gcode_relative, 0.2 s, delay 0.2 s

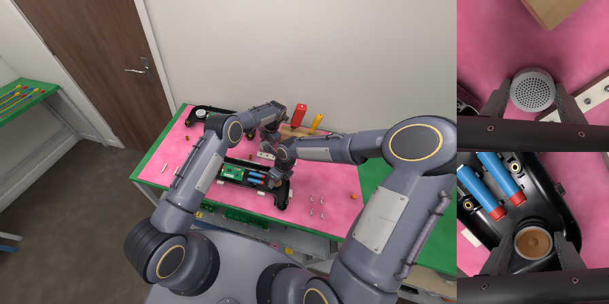R 442 -73 46, -1 0 -100, 87 -50 -1, 56. L 642 -3 29, 0 0 -100, -71 -71 0, 57. Base. Camera 46 21 716, 58 17 -80, 29 -96 0

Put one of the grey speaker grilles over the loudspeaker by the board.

T1 G91 G1 X6.4 Y-17.2 Z9.3 A1.1 B-0.9 C-2.9 S63.1
T2 G91 G1 X-13.2 Y14.1 Z11.3 A0.0 B0.0 C0.0 S46.6
